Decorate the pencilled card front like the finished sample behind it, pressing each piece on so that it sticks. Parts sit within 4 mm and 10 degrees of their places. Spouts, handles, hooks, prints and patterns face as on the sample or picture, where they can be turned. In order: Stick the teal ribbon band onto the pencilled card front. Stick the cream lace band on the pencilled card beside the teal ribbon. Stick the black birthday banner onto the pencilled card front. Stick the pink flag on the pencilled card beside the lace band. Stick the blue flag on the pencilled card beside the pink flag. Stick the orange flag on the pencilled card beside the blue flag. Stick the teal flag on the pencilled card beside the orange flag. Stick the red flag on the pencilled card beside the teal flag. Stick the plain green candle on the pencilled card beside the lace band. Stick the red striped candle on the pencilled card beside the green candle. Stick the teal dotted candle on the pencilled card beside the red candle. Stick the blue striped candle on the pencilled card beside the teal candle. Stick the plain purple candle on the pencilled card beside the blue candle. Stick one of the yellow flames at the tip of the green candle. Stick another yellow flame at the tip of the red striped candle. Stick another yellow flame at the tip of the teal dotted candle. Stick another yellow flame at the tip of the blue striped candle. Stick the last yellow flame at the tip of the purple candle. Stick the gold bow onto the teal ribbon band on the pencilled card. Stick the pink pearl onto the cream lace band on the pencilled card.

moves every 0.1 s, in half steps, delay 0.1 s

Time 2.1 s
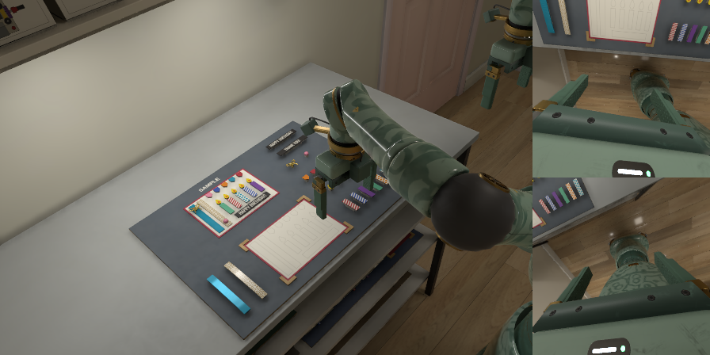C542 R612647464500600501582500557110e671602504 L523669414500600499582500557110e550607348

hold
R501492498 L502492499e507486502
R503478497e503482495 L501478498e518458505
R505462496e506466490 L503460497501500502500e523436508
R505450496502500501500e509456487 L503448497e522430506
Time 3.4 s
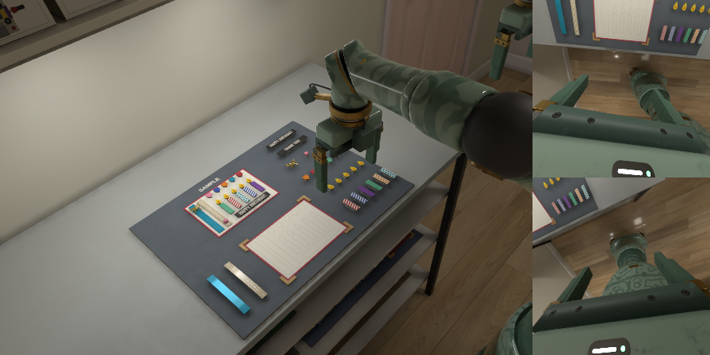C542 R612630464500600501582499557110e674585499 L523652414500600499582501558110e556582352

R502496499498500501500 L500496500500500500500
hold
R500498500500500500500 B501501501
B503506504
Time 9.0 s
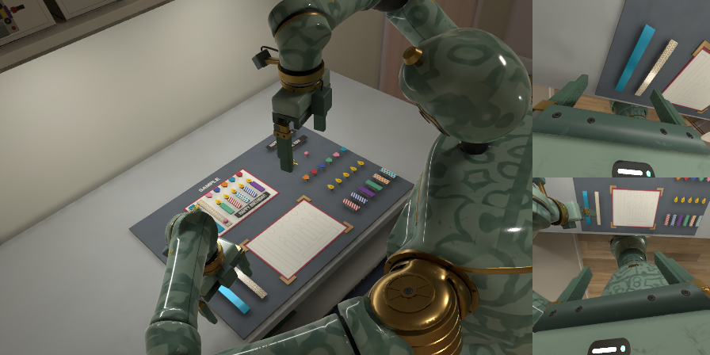C542 R504630411500600501552500585110e547585468 L463710393516599504561487578110e458652317

L486490528497520522500e492470543
L489490521497514518500e495480532
L492494511498508512500e497486518
L497496504
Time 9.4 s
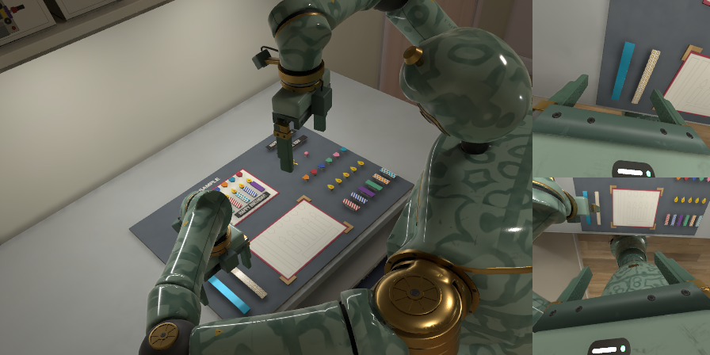C542 R504629411500600501552500585110e547585468 L460708399500600499572500569110e455645328

hold
hold
L500500500
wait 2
R501500494496500499500
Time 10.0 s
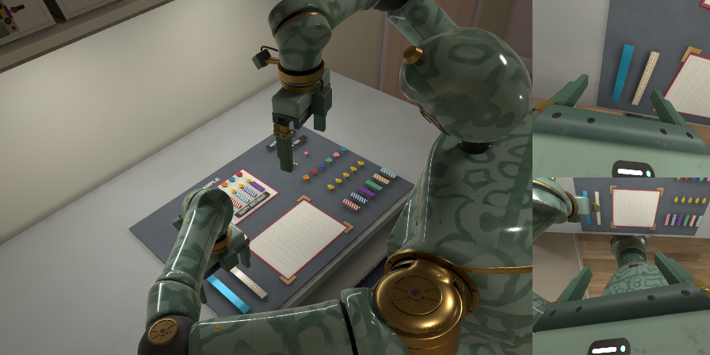C542 R504629411500600501552500585110e547585468 L459708399500600500573500569110e455644328

R500502488492500499500
R501506482488500500500e497506506
R499508476484500500500e499506506
R500506470478500499500e497510510
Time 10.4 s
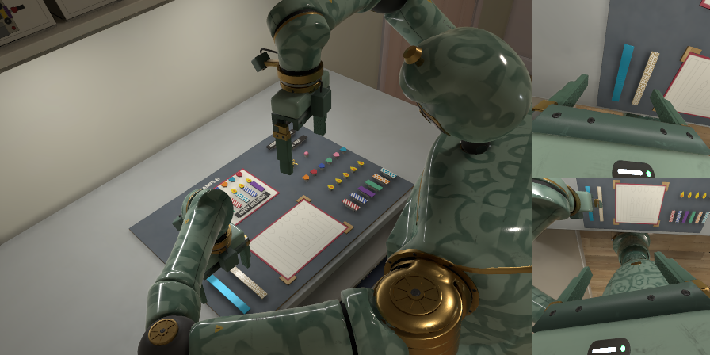C542 R504630408500600494552505585110e546587469 L459708399500600500573500569110e455644328

R500504462474502498500e492516511
R501502454468504495500e492518513
R502500446462506495500e492522515
R500492441458508494500e493524519
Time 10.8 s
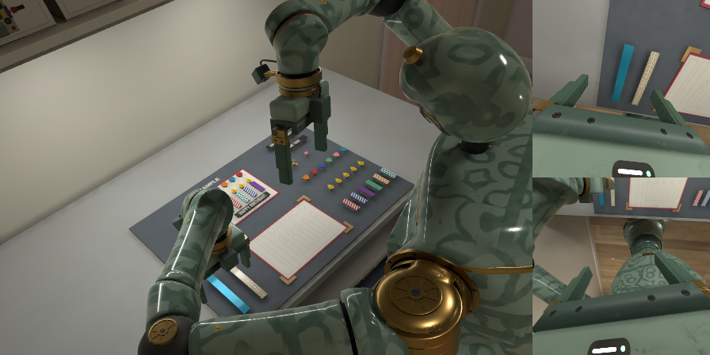C542 R504631399502596473554521582110e545590472 L459708399500600500573500569110e455645328

R501486437453510491500e491530521
R500474433447514488500e491530521
R496464431442520483500e492536525
R492452432438526479500e493536523
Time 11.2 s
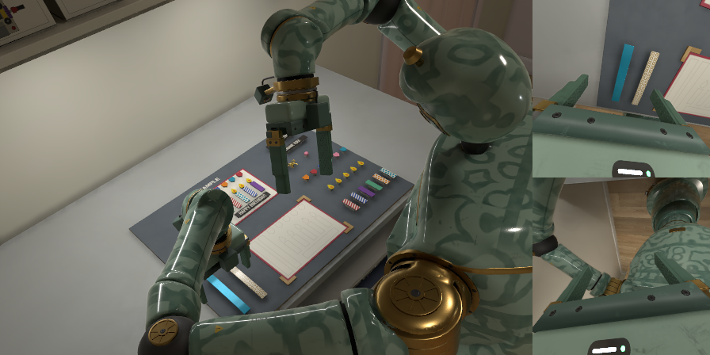C542 R503628386505581441563543565110e543596476 L459708399500600500573500569110e455644328

R487440439435530474500e494538525
R477426450434534470500e493540523
R465418465430536464500e494544525
R450416481427540457500e492552525
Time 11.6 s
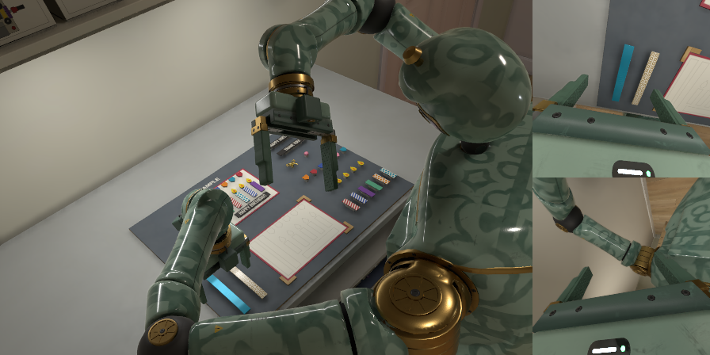C542 R500614373500545410583550525110e541604480 L459708399500600500573500569110e455645328

R435418503428546451500e495554523
R422426523429548443500e497552524
R409440545430550437500e501552524
R398462564431552433500e501554522
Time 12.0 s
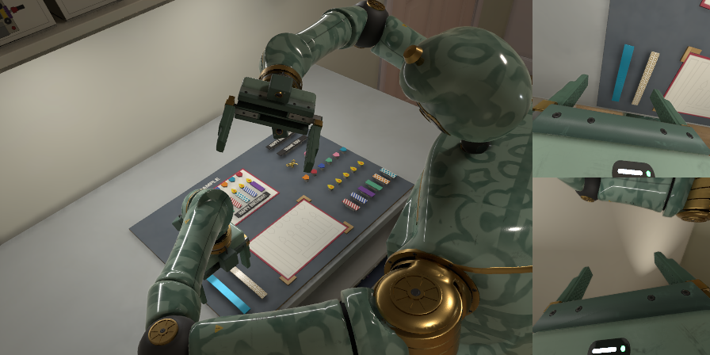C542 R485598375476499403596515476110e541615485 L460708399500600500573500569110e455645328

R393488582433552432500
R393520598436554426500
R400552607440554423500e505558519
R413582613445554421500
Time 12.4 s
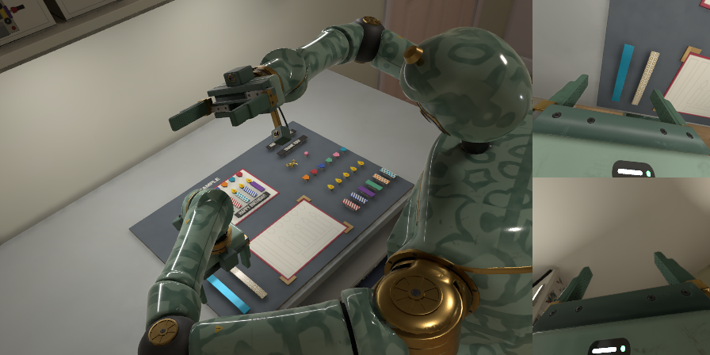C542 R462598393436481426571450451110e542626489 L459708399500600500573500569110e455645328

R429610611451552420500
R450630610455552421500e512552514
R470646611457554421500e512560512
R490658612457554419500e516558512
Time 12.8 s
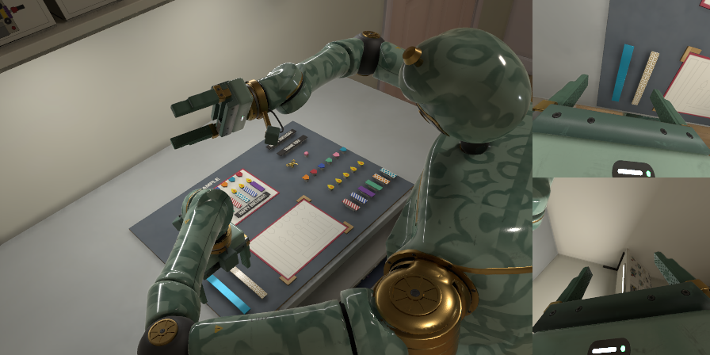C542 R448622417409507460510408462110e544637492 L459708399500600500573500569110e455644328

R507662616457556419500e518554513
R527660617459558421500e521554511
R546656614462560426500e525552510
R562646602466558430500e525550508
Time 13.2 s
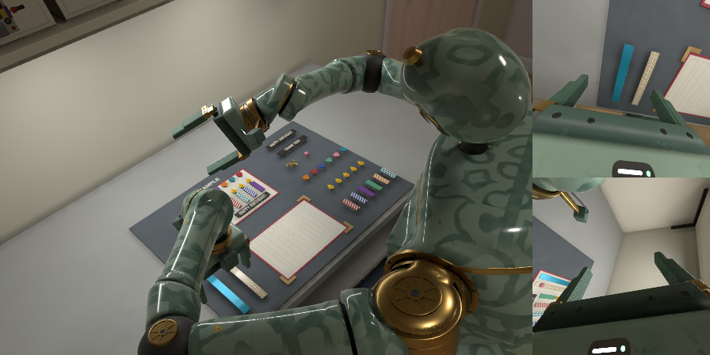C542 R450656441415551488448414501110e549649495 L459708399500600500573500569110e455644328

R576634590469554433500e525548506
R584620575475550436500e526544504
R588606563480544441500e524538503
R589590553485538447500e524536503
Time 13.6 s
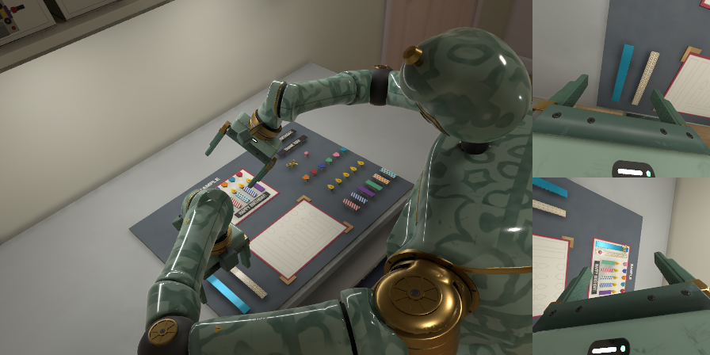C542 R464680458441581500425446538110e554657496 L459708399500600500573500569110e455644328

R586578545489534452500e524532501
R579564538492528458500e522528501
R572552533495524463500e520524501
R565542528497520467500e518522501
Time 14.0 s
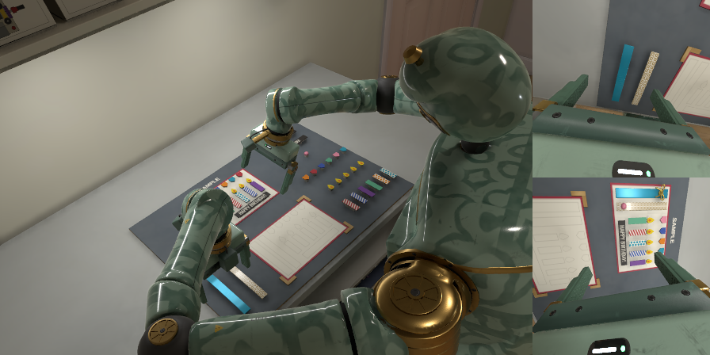C542 R484699468476597502424480562110e561666497 L459708399500600500573500569110e455645328

R555534522496516473500e516518498
R546526517497512477500e514514500
R536520513499510482500e510510499
R527514510500506488500e508508501
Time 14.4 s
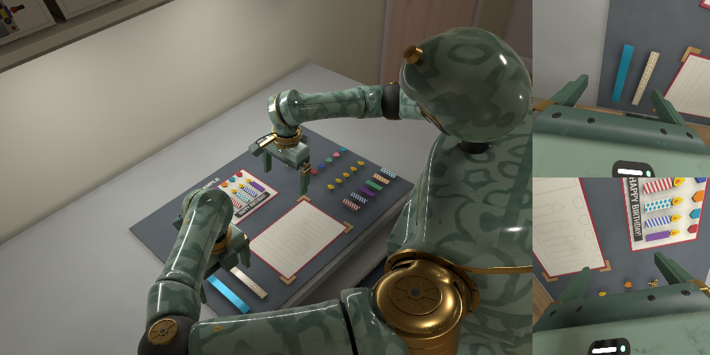C542 R494706473493600501429495570110e563668497 L459708399500600500573500569110e455644328

R517508509499504492500e506506501
R510504503
hold
hold
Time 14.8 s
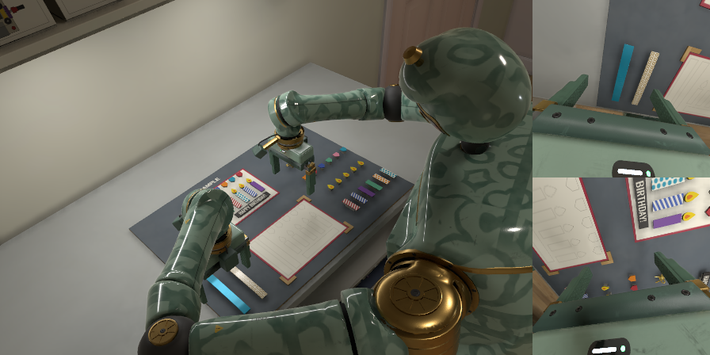C542 R498708474500600500431500572110e564670497 L459708399500600500573500569110e455645328

hold
E494500
E475501
E444501
E410502
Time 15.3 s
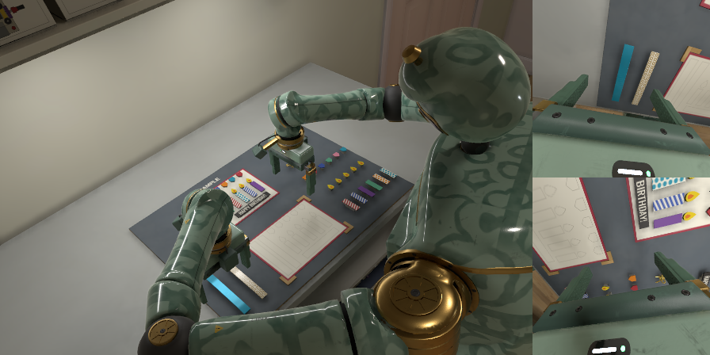C542 R498708474500600500431500572110e564670497 L459708399500600500573500569110e455645328

E381503
E362504
E353504
E358504
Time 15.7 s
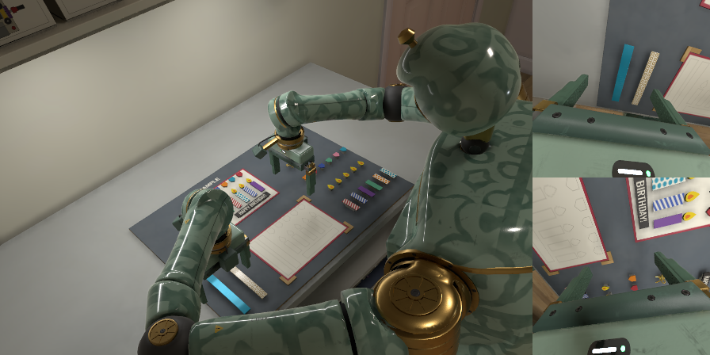C542 R498708474500600500431500572110e564670497 L459708399500600500573500569110e455645328

E375503
E403503
E438502
hold
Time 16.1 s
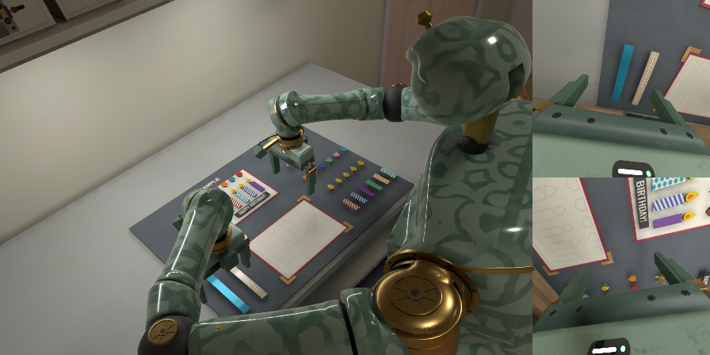C542 R498708474500600500431500572110e564670497 L459708399500600500573500569110e455645328

hold
hold
hold
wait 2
R500504500500500500460 L500504500500500500460
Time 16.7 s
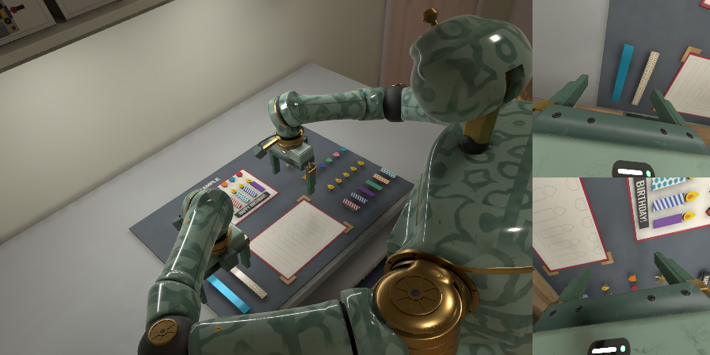C542 R498708474500600500431500572110e564670497 L459708399500600500573500569110e455645328

R498510499500500500460 L500510500500500500460
R497522498500500500460 L501520498500500500460
R497530498502500501460 L501528498500502500460
R497526498502500501460 L500524500
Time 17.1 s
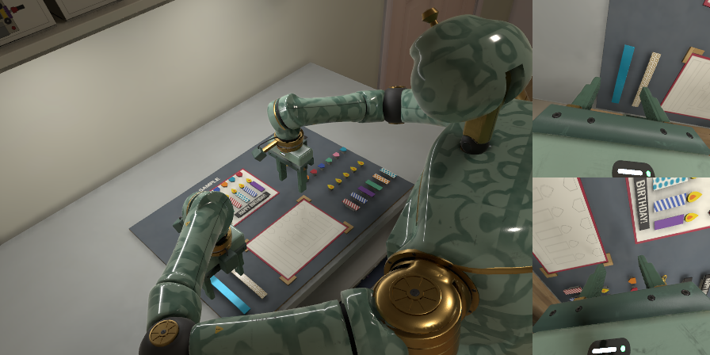C542 R497712474500600500431500572042e565673495 L459712399500600499573500569050e456647328

R498516499500500500470 L502516501
R498506499
L501502498
hold
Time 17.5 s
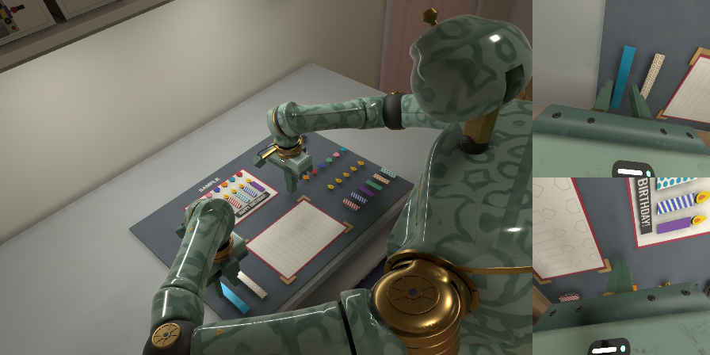C542 R496715474500600500431500572000e564674495 L459715400500600499573500568030e456648328

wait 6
R503498499
hold
hold
hold
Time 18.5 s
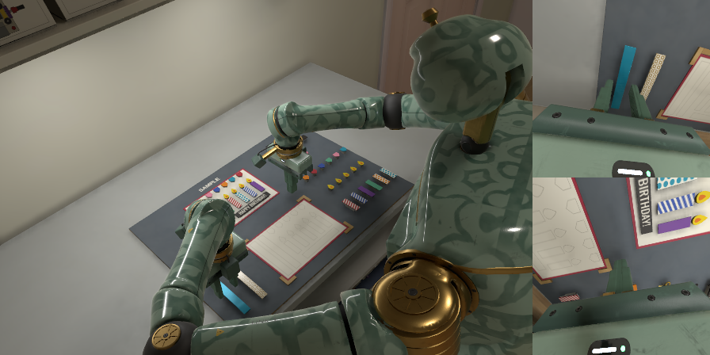C542 R497715474500600500431500572000e565674495 L459715399500600500573500568030e456648328

R500510500 L500508500
R500520500 L500518500
R503520499 L502518501
R503514499 L500514500
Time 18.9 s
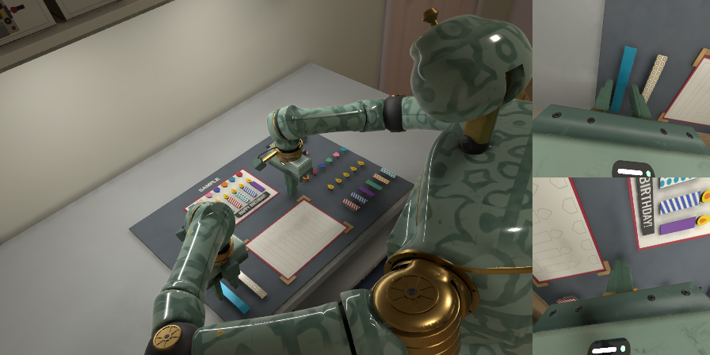C542 R497718474500600500431500572000e565676494 L459718400500600499573500568030e456650328

R501514498 L501508498
R500514500 L501504498
R500510500
hold
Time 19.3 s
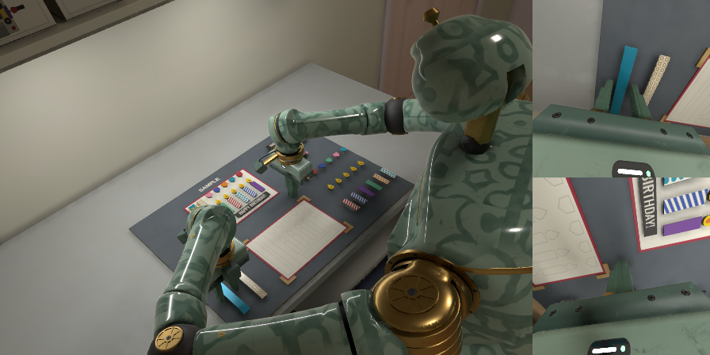C542 R497719474499600500431499572000e566677493 L460719399500600500573500568030e456651328

L499500502498500499470
hold
hold
hold
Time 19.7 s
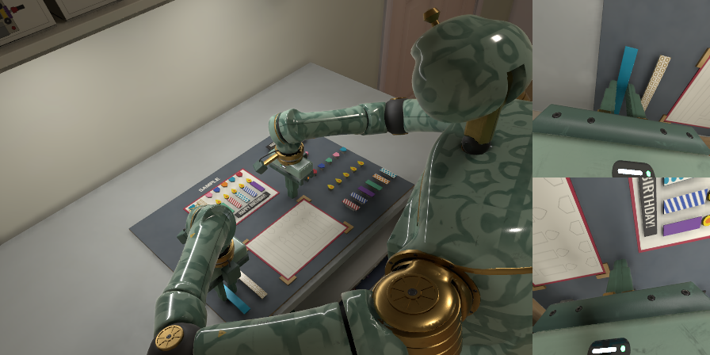C542 R497719474499600500431499572000e566677493 L459719399500600499573501568018e456651329

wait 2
L500500500500492500500
L500500500500486500500
L500498500500480500500
L500498500500480500500
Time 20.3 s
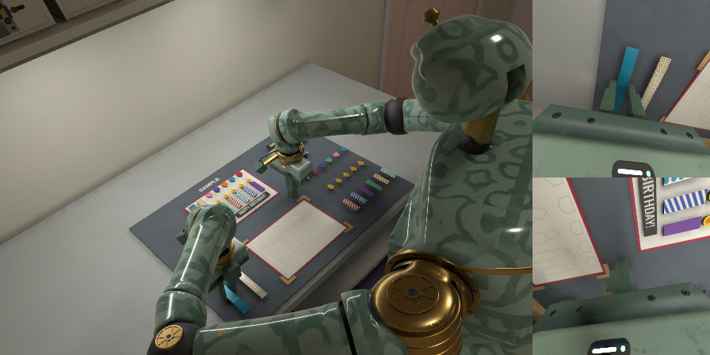C542 R497719474499600500431499572000e566677493 L460719399500600499569501572019e456651329

L499498502500492500500
L499496502501504498500
L499496502500512500500
L500498500500514500500
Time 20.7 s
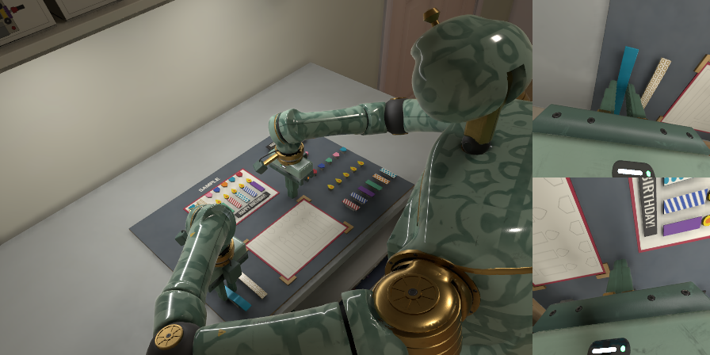C542 R497719474499600500431499572000e566677493 L460718399500600499569500572018e456650329

L500498500500510500500
hold
hold
hold
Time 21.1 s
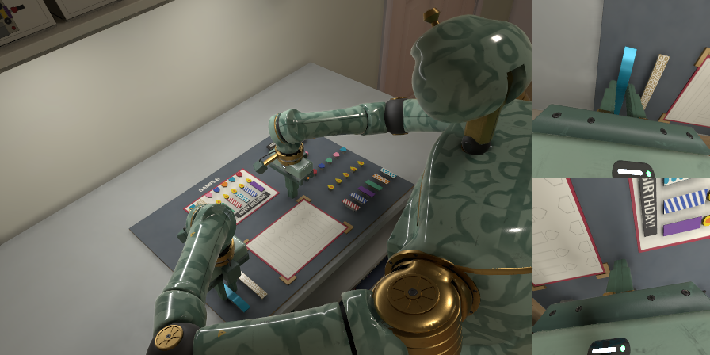C542 R497719474499600500431499572000e566677493 L460718399500600499573500568018e456650329

L499494502
L499484502
L500472500
L502464504
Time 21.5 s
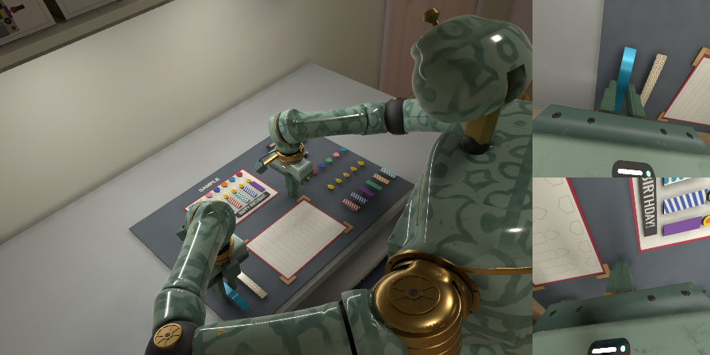C542 R497719474499600500431499572000e566677493 L460715399500600499573501568018e456648328

L519464519
L536472537
L551488557
L564502567
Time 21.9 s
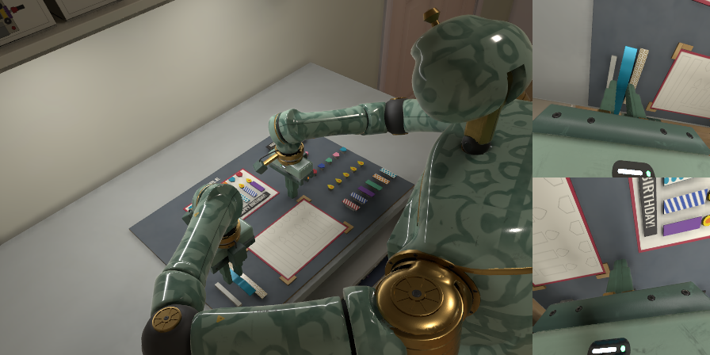C542 R497719474499600500431499572000e566677493 L467709407500600499573501568018e456645336

L566506568
L558506561502500501500
L545508548
L534508536
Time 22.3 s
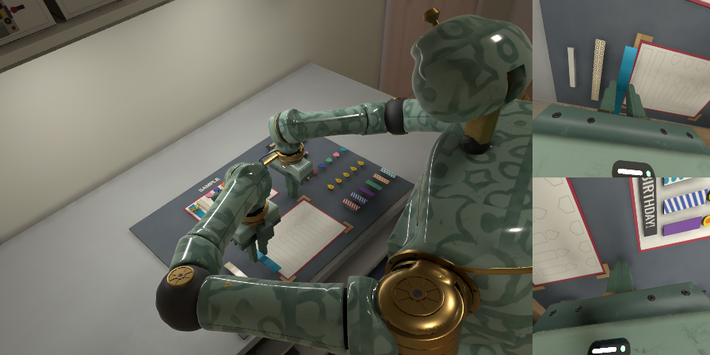C542 R497719474499600500431499572000e566677493 L478710418499600499573501568018e457645349

L523510524
L514512516
L506510509
L502506504
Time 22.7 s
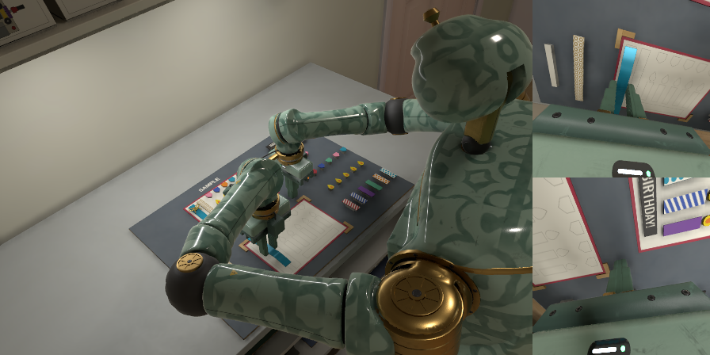C542 R497719474499600500431499572000e566677493 L483713423499600499573501568018e460647356

hold
hold
hold
L498512499
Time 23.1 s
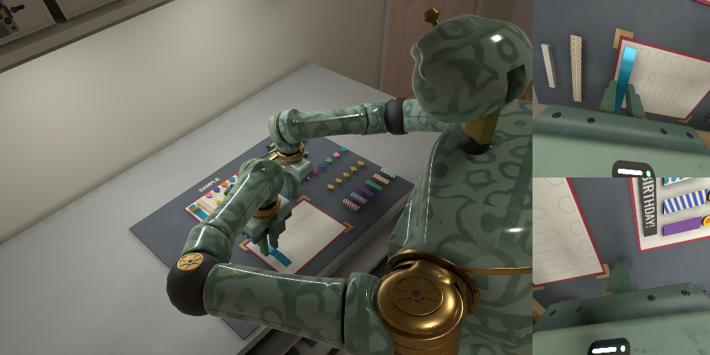C542 R497719474499600500431499572000e566677493 L483713423499600499573501568018e460647356

L498522499
L500526500
L500524500
L500522500
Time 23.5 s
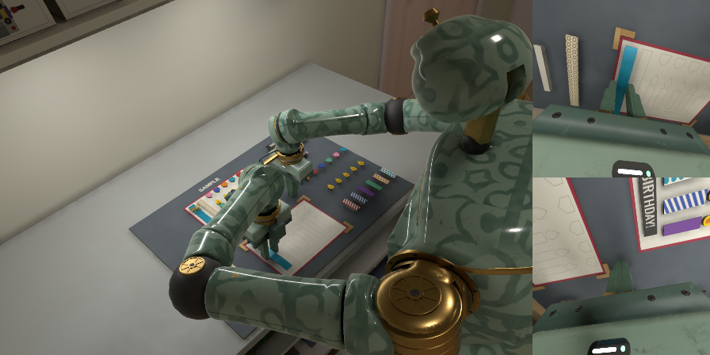C542 R497719474499600500431499572000e566677493 L483717423500600499573501568018e460649356

L497516501
L500514500
L500514500
L500512500
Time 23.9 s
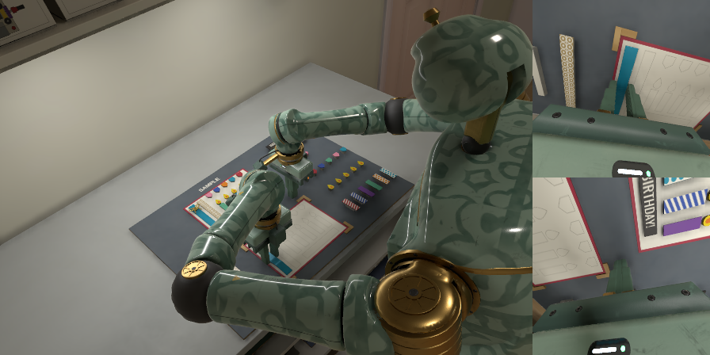C542 R497719474499600500431499572000e566677493 L483720423499600500573501568018e461652356

hold
hold
L500506500
L500502500500500500510
L500500500500500500503
